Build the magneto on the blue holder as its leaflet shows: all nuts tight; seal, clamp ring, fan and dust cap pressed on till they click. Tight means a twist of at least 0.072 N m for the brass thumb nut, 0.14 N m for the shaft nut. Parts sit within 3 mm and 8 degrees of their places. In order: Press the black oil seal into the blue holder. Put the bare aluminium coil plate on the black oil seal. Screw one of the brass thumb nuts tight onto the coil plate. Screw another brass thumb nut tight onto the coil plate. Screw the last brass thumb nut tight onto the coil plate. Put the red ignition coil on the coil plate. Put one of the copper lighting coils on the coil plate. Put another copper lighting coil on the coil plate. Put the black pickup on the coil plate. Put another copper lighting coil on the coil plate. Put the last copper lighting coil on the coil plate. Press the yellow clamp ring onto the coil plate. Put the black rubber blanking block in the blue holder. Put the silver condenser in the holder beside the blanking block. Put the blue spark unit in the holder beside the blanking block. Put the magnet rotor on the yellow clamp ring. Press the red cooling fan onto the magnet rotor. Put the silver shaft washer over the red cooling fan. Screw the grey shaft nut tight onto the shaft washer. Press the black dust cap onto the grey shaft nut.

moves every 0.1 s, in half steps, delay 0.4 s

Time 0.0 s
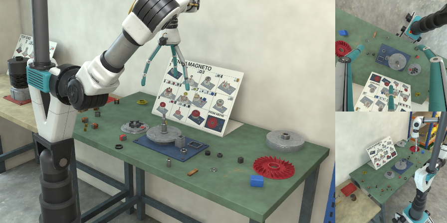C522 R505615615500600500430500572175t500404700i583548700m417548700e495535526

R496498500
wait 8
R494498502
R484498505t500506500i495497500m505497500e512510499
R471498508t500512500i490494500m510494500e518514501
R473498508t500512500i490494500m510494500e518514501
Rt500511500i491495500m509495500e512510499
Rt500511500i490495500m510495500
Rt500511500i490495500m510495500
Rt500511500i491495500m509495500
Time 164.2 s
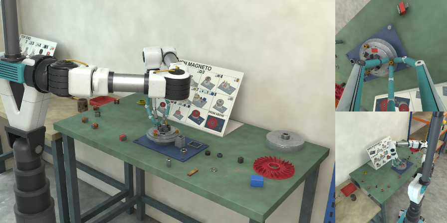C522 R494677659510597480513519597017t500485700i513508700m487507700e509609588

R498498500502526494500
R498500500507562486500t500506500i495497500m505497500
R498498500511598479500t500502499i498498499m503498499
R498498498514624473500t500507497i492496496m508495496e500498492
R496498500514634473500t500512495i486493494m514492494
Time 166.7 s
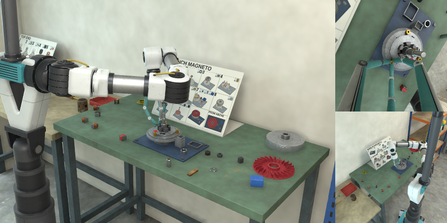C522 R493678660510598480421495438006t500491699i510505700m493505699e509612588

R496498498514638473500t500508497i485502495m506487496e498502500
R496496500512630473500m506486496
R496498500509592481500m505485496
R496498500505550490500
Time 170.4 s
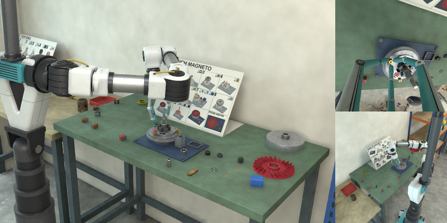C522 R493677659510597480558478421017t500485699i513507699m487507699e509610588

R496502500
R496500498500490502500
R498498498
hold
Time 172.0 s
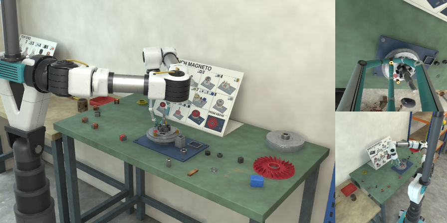C522 R493678660510597480549478416010t500489700i510505699m491506699e509610588

R496496500505552488500i487500496m504486496
Ri488502497m505485496
Rt500507498i487503497
Rt500508497i486503496m507484495
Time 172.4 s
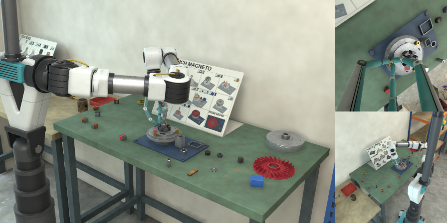C522 R494678659510597480468484407007t500490698i509501698m495509699e509612588

Rt500509497i484502495m508483494
Rt500505499i492501498m504492498
Rt500501500i500500501m500501500
Rt500499500i501501500m499501500
Rt500498500i501501500m498501500
Ri501502500m498500500
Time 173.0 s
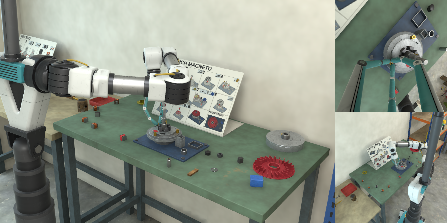C522 R494678660510597480455486412009t500490699i511501699m494509699e509612589

Ri500502500
hold
Rt500501500
R498496498498474504500
R498496498493430514500e500490492
R496494498489390523500
R496492500486368527500t500500499
R496492500486362529500
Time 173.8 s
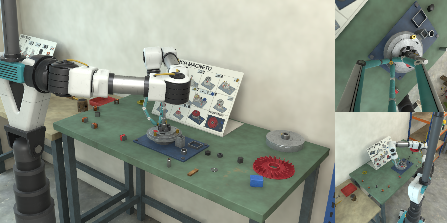C522 R493678660510597480455486412012t500488699i512503699m492510699e509612589

R498494500486360529500t500501499
R498494500486360529500
R498496500486358529500
R496498500488376525500
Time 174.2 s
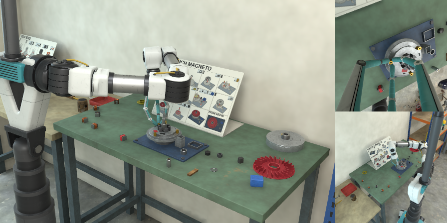C522 R493677659510597480517478404012t500488698i512503699m492510699e509611589

R496504498491410519500e500494494
R498506498493448512500t500499501i501501500m498500500
R498502500498476506500
hold
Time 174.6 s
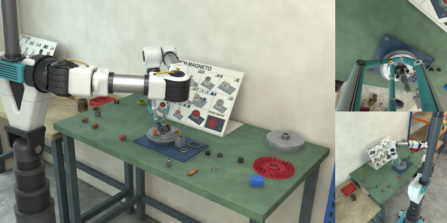C522 R493677660510597480579480442011t500488698i512503699m492510699e509611589

R496498500500498500500i500501500m499500500
Rt500499500i500502500m498499500
Rt500498500i500503500m498498500
R498498498
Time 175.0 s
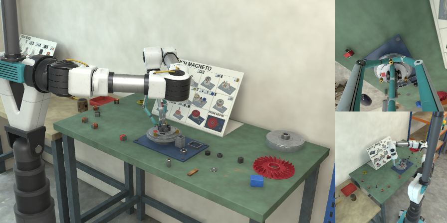C522 R493678659509597480597486479013t500487699i512504699m490510699e509610588

Rm499499500
R498498498500506498500t500503500i496499500m503497500
R498498500502514496500
R498498500505542490500t500503500m504498500
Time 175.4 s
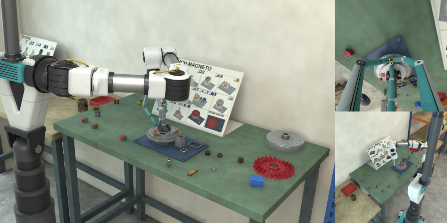C522 R493678660510597480597486480015t500486699i512506699m488509699e509610588

R498496500509582483500t500504500i501500500m504498500
R498496500512616475500t500499500i499499500m501500500
R498498500514636471500t500504498i493496497m506495497
R498498500514642471500t500510496i486492495m512491494
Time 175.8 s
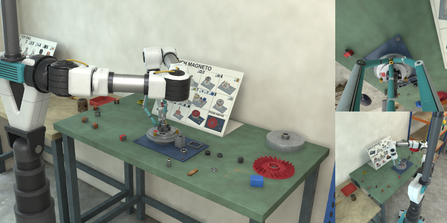C522 R494678659510597480596485475011t500488699i510506699m490506699e509610588

R496498500516642471500t500514495i484491493m516488492
R496496500516642471500m514488493e500498492
R496496500514642469500i483494494
R498496500512618475500i482495493m509485494
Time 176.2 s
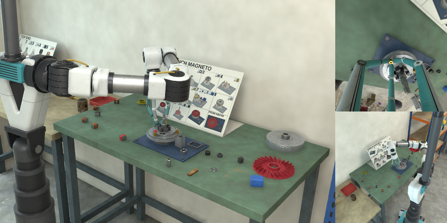C522 R494678659510597480557478421009t500488699i509505699m492506699e509611588

R498498500507574484500i482497493m507483494
Ri484499494m507480494
Ri484501495m506479494
hold
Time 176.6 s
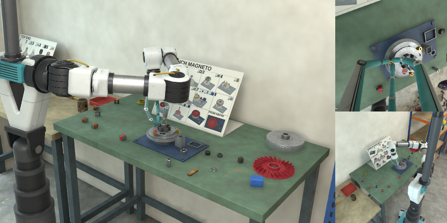C522 R493678659510598480487481403007t500489698i510502699m496508698e509611588

R494496502500500500500i485502495m506478493
Ri485503496
Rt500509497i490500497m508489495
Rt500503499i496501499m502494499
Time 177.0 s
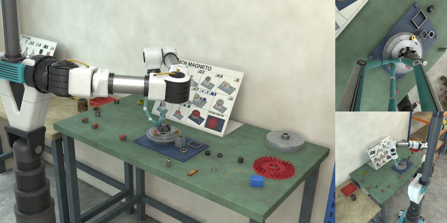C522 R494678659510597480455486412005t500490698i507500698m497509698e509611588

Rt500499500i501500500m499500500
Rt500498500i501501500m498500500
Rt500498500m497500500
R496498500t500498500i501502500m497500500
Rt500495500i505505500m492502500
Rt500495501i506508501m491501501
Rt500496501i505508501m492499501
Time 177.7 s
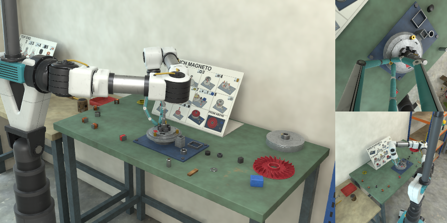C522 R494678659510597480455486412009t500488698i510500698m496511698e509611588

Rt500498501i502504501m495498501
hold
R498494500t500499500
R498490500i500501500
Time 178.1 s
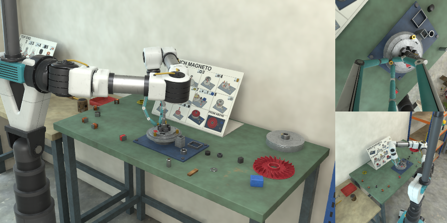C522 R493678659510597480455486412021t500483699i515506699m487512699e509611588

R498486500
R496478500
R496450498
R496418498e500458500
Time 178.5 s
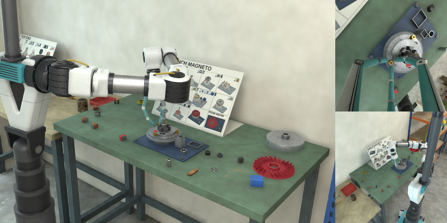C522 R494677659510597480455486412024t500481699i516509699m484510700e509611588

R488398499502498500500e500436498
R476400499504496502500e498426496
R446444499508492504500e498452492
R418496495510490509500e499480488
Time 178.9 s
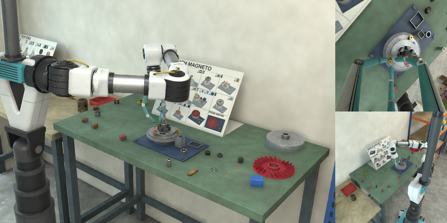C522 R494672659510597480455486412024t500481699i516510699m484510700e509610589

R393544482513486511500e500512474
R382568467515484511500
R381582447517484511500
R387586439517484511500
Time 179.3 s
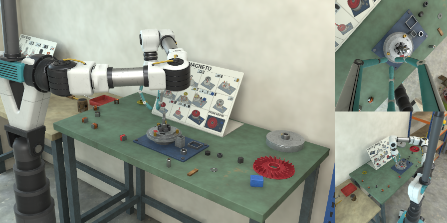C522 R488659660509598483458489410025t500481699i516510699m484510700e509600588

R409584442515486511500
R433576454513486509500
R460552474
hold
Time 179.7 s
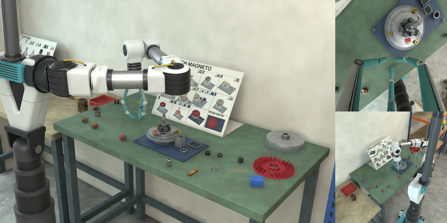C522 R469671654505600493467495406025t500481699i516510699m484510700e509603584

hold
hold
R496498498
hold
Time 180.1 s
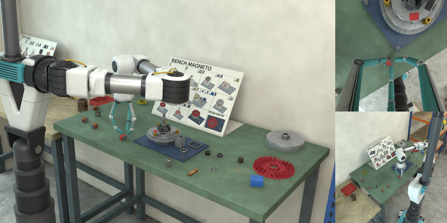C522 R458683648501600500474500403025t500481699i516510699m484510700e508608575

Rt500494500i505503500m494503500
Rt500493500i506503500m493503500
hold
hold
hold
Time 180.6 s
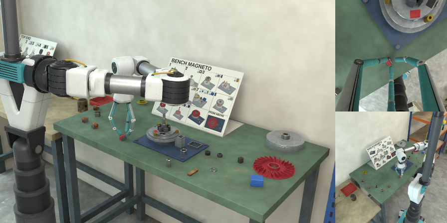C522 R458683647500600500474500403025t500481699i516510699m484510700e508608575

hold
hold
hold
R498500502
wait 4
R496508498500504500500t500504500i496498500m505497500
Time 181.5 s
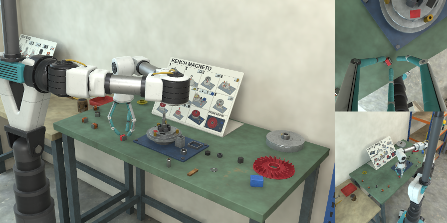C522 R458684647500600500474500403038t500474699i522513699m477513700e508608575

R494516496500506500500
R494522496t500504500i496498500
R496522498t500504500i496498500m505497500
R496514500t500504500i496498500m505497500
Rt500499500i496498500m501500500
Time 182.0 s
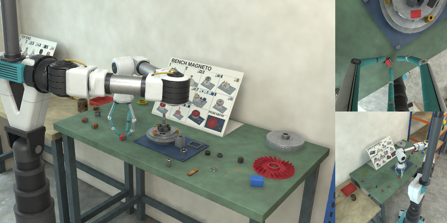C522 R458685648500600500473500404034t500476699i520512699m480512700e508609575

Rt500499500i496498500m499500499
Ri496498500
Ri496498500
Ri496497500
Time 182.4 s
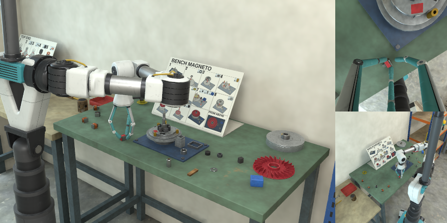C522 R458688647500600500472500404026t500479700i516509699m483510700e508609575

Ri496497500
Ri496497500
Ri496498500
Ri496498500
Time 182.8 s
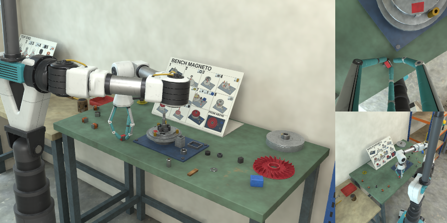C522 R458688647500600500471500404024t500478700i511507699m482511699e508610575

Ri496498500
Rt500502499i498499499m502498499
Rt500507498i494496497m508495498
Rt500509498i492495496m510494497
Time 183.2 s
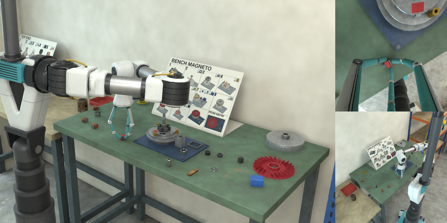C522 R458688647500600500472500404020t500478700i507504699m482511699e508610575

hold
hold
R502470498500518500500t500507498m509493497
R510444497500536500500i492496497
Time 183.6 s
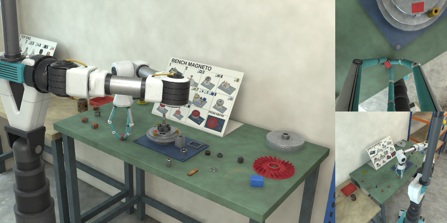C522 R458688647500600500472500404017t500479699i503502699m483510699e508610575

R522424495502562498500
R535420492502580496500
R545424489502598496500t500508498
R551426489504612496500i491495496m511492496
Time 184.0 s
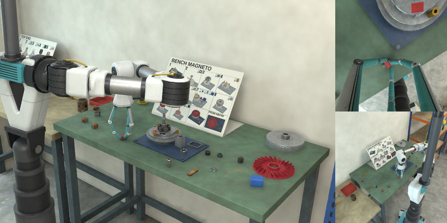C522 R458686647500600500467500406015t500481699i503502698m484510699e508609574

R553430487504622498500t500509497i490494495m512491495
R555430487506626498500t500510497
R557432487506626498500
R559432488506622496500
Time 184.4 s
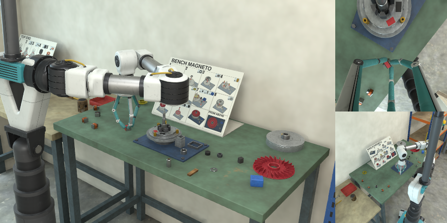C522 R465673646502600501427502432014t500481699i502502698m484510699e507605568

R561436488506614498500
R561446488506602498500
R553482487504582498500
R543524491504562498500
